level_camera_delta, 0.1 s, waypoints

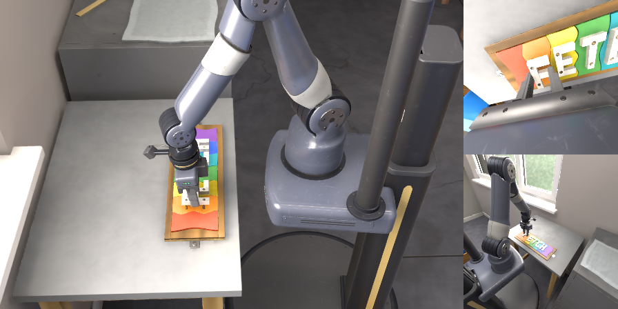R -94 1018 888, 11 99 0, -2 0 100, 31. Base. Camera 1921, 0 70 71, 100 0 0

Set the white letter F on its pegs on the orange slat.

R498509501500501500490 B500500500
